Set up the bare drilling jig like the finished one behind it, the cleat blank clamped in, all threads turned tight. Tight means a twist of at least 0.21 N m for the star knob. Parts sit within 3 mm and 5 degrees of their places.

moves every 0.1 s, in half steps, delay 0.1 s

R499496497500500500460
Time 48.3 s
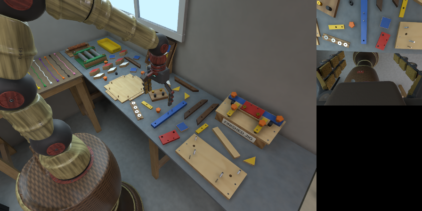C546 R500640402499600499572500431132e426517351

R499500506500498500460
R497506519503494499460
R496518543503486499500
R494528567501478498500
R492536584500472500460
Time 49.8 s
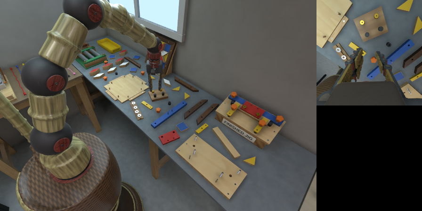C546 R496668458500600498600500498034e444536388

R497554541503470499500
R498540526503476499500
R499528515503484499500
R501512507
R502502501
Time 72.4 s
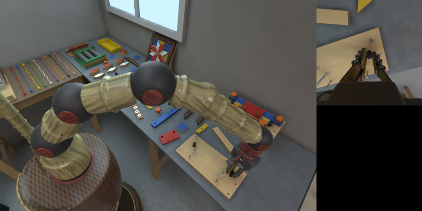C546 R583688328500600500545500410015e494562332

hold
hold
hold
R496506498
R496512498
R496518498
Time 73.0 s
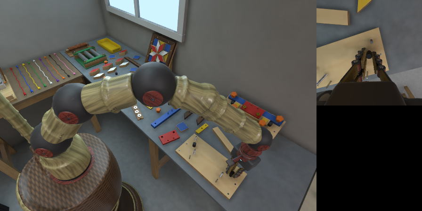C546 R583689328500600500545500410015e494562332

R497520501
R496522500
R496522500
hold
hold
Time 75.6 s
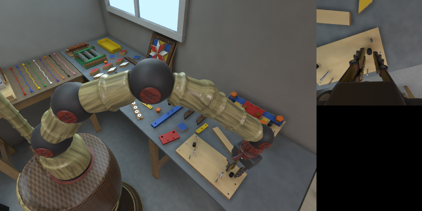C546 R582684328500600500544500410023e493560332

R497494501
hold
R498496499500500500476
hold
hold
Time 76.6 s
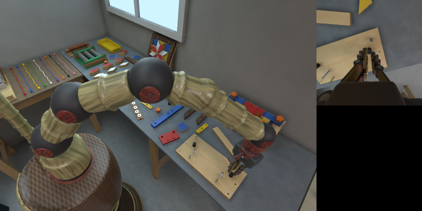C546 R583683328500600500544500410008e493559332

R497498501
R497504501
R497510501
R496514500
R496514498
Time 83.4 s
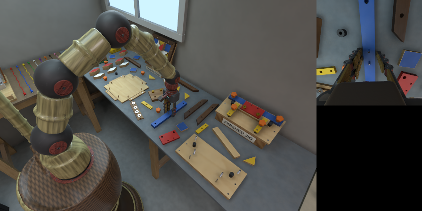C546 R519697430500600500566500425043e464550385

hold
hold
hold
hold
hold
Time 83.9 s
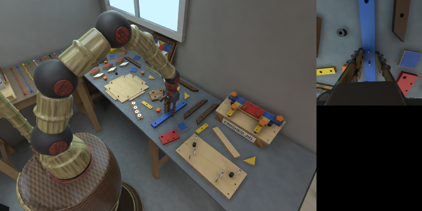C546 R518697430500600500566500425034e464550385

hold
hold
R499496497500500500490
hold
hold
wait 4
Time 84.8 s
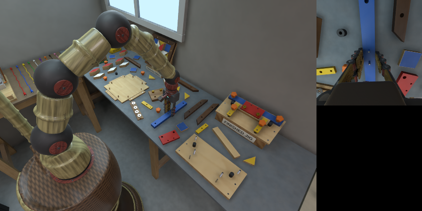C546 R518697430500600500566500425033e464550385

R499482497
R499462497
R503436499
R503420495500496500500
R512420481500488500500
R523432465500480500500
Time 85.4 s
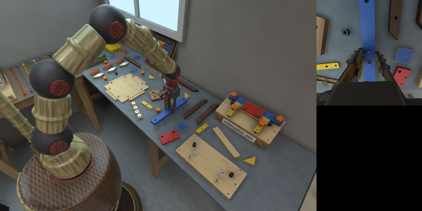C546 R519687430500600500567500426033e460544382

R535452451500470500500
R542468441500464500500
R543482435498462499500
R544490433499462497500
R543494435499462497500
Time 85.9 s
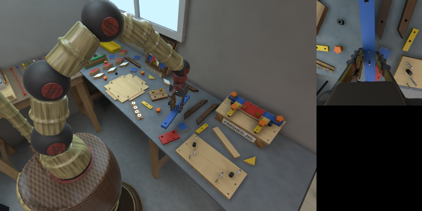C546 R528676417499600500585501447033e460539373

R543494435498464499500
R543492435498464499500
R543494435500462500500
R543494435501462498500
R543494435499462497500
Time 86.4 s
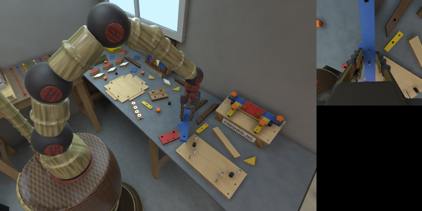C546 R540676400499600500598501480033e466540365

R543492435498462499500
R541492435498462499500
R542494436499462497500
R541494435499462497500
R542492436498462499500
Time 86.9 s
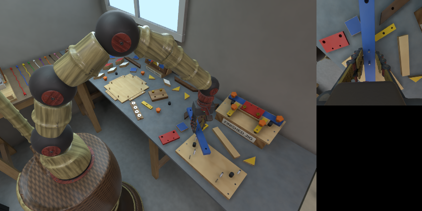C546 R552676382500600501599500516033e472542357

R542492436498462499500
R542494436498462499500
R541494435499462497500
R541494435499464497500
R539496439499468497500
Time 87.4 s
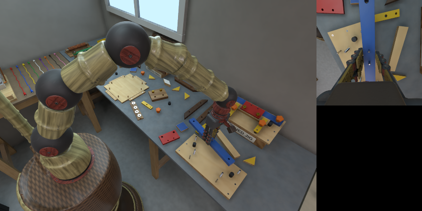C546 R564676365499600500586500550033e479546350

R530506452498476499500
R519516469498486499500
R507520488
R499516497
R497508501
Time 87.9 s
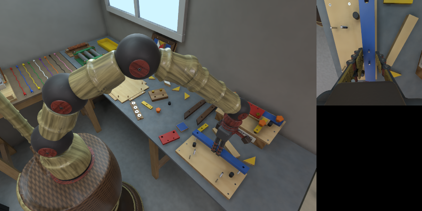C546 R571680354500600500575500566033e485551345

hold
hold
R496492500
hold
hold
R497494501500502500500
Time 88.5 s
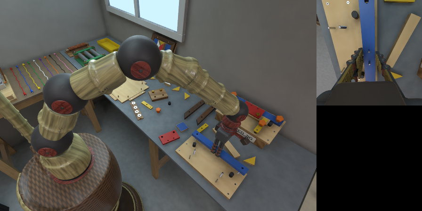C546 R571682354500600500575500566033e485552345

R497496501
R497498501
R496500500500498500500
R496502500
R496504500
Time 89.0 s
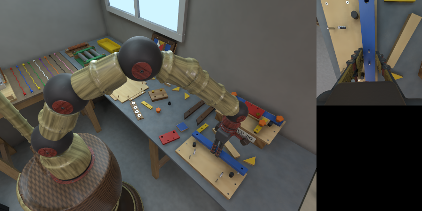C546 R571683354500600500575500566033e486552345

R497504501
hold
R496496500502500501500
hold
hold
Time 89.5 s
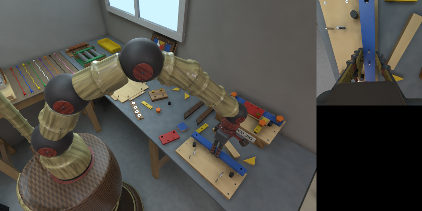C546 R571685354500600500575500566033e487553345

hold
hold
R496492500
R495492502
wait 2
R496502500
R496512500
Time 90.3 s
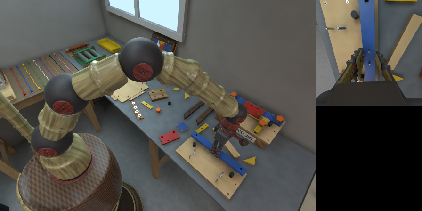C546 R571685354500600500575500566033e486553345

R496522500
R496524500
R496518500
R496512500500500500510
R496504500500500500507
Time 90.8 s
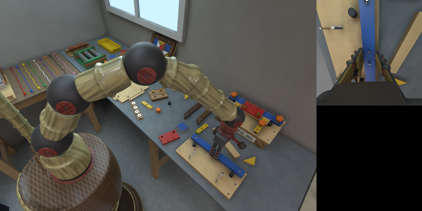C546 R571691354500600500575500566033e488556346

hold
hold
hold
hold
R497498501
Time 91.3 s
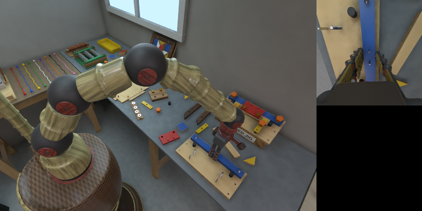C546 R571692354500600500575500566040e489557346

hold
hold
hold
hold
R496480500
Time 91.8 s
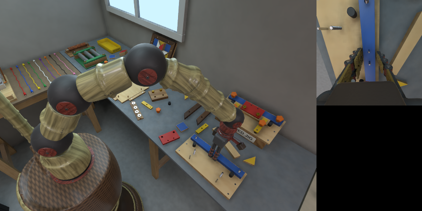C546 R571692355500600500575500566041e489557346

R497464501500500500504
R498444499
R499436502
R510440512500504500500
R522456527500510500500
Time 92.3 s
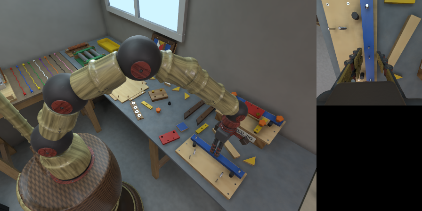C546 R571681355500600500575500566043e486552345

R543474547500516500500
R557488564500522500500
R562504571500528500500
R558514566501532498500
R542528549503530499500
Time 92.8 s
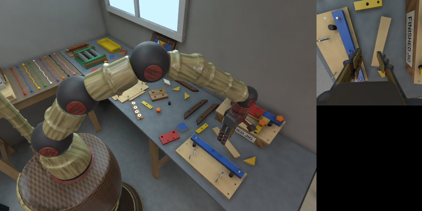C546 R585678370499600499587501550045e492559352

R525536529503526499500
R510534512501518498500
R502524505501510498500
R497510501501504498500
hold
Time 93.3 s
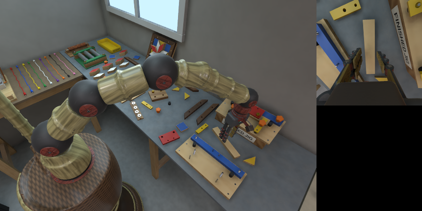C546 R591686376499600500594501534045e498570356

hold
hold
R498508499
R498522499
R498534499
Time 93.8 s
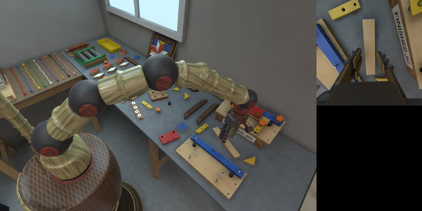C546 R591688375500600500594500534045e498570356

R500532500
R498524499
R497514501
R497504501
hold
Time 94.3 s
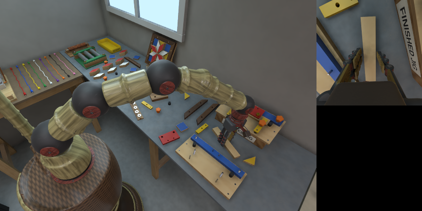C546 R591696375499600500594500534045e501575356

hold
R496496498501500498483
hold
hold
R497496501
hold
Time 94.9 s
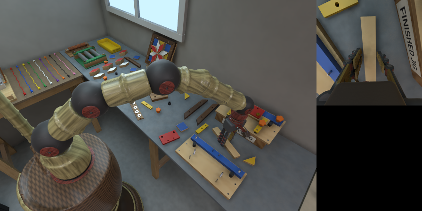C546 R591696375500600501594500534045e500575356

hold
hold
hold
hold
hold
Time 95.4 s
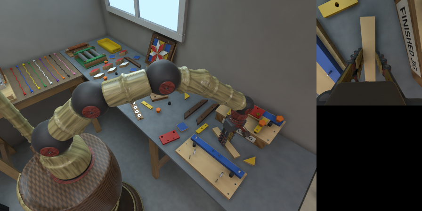C546 R591696375500600501594500534035e500575356

R496496500500500500490
hold
hold
R498496499
hold
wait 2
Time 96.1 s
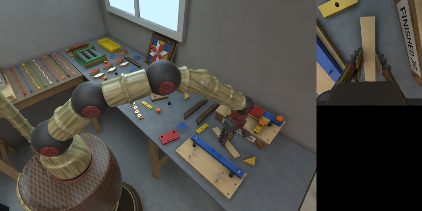C546 R591696375500600501594500534035e501575356

R497482501
R497468501
R497446501
R493432496
R487422491500496500500
R478426482499492502500
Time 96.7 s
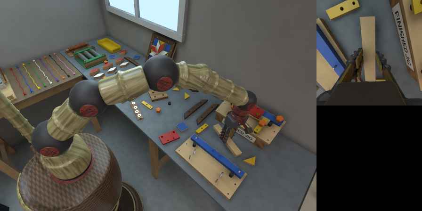C546 R591689375500600501594499534035e498569356

R464438465499488502500
R449454451500482500500
R437472440500476500500
R429484433497474501500
R428492431497474501500
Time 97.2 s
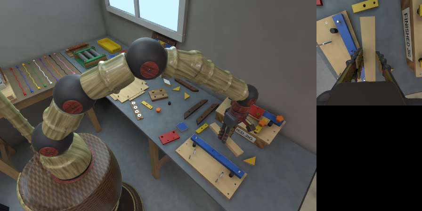C546 R582674367501600501590499544035e488554350

R430496432499474502500
R439498441499478502500
R448500452499484502500
R463510467499490502500
R478520482500494500500
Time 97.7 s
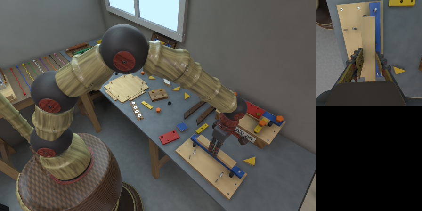C546 R564673349500600501577500564035e478544342

R489524492
R495520497
R496508498
hold
hold
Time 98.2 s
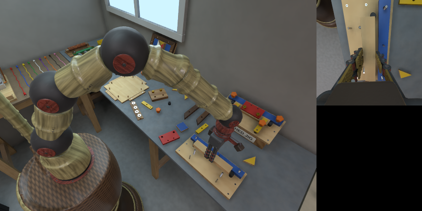C546 R561679346500600501575500566035e478545341

hold
R498506499
R500516500
R498524499
R497526501
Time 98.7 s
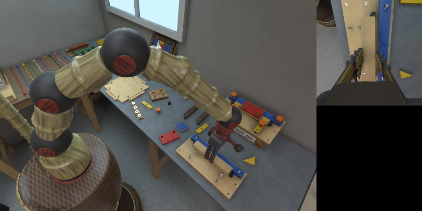C546 R561681346500600501575500566035e479546341

R496522500
R496514500498500499500
R496506500
hold
hold
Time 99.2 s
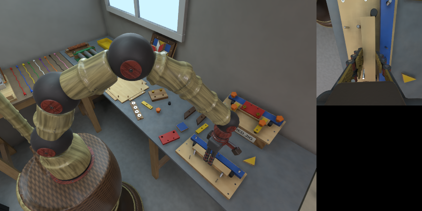C546 R561687346500600500575500566035e481549341

hold
R498506499
R497518501
R497520501
R499514502500500500510
R497504501500500500506
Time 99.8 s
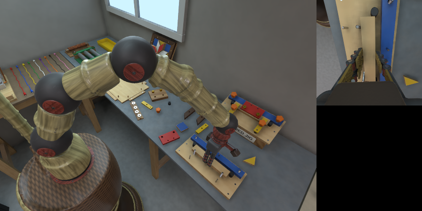C546 R561691346500600500575500566035e483551341

R496500500
hold
hold
hold
hold
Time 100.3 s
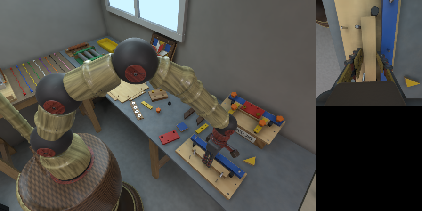C546 R561692346500600500575500566041e484552341

hold
R496492498510500489500
R495490497518500478500
R492486494523500474500
R491486495522500475500
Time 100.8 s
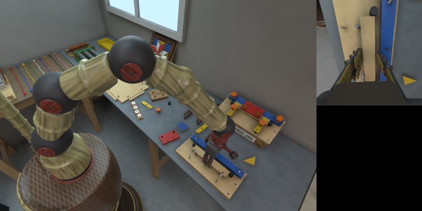C546 R561691346507600506575491566041e480549339

R500490500513500484500
R506496505
R512498511
R511498510
R507496508
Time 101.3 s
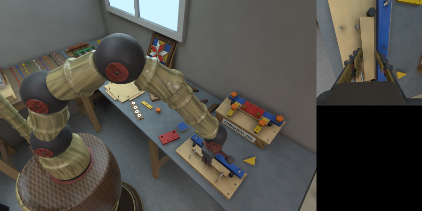C546 R562690347518597516573475564041e477547336

R503494506
R502494505
R501496503
R499498502
hold
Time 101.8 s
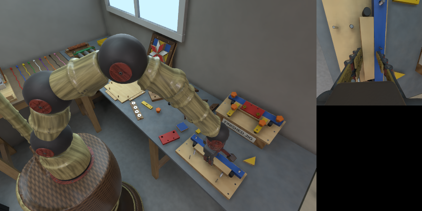C546 R564690348518597516573475564041e478548337

hold
R496488498499500502500
R495480497497500505500
R496468500490500511500
R498460504484500517500
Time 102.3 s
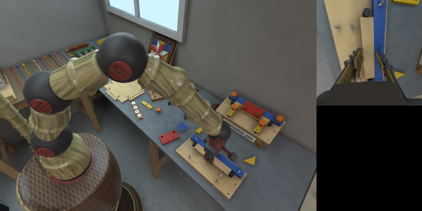C546 R564688348517597515573477564041e477547337

R502456505480500521500
R503462504479500523500
R499468502487500516500
R498470499495500506500
R496472498
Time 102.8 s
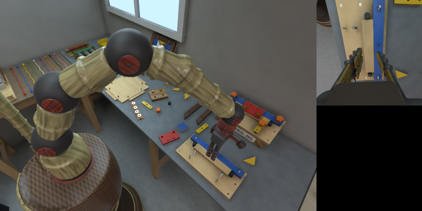C546 R564679349500600500575500566041e480547342

R496476500
hold
R499494502
Re510498503
hold
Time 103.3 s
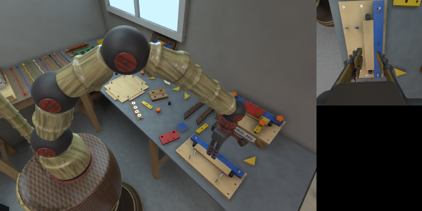C546 R564675349500600500575500566041e479545342

hold
B500501500
R496496500 B504509500
B511522500
B517535499
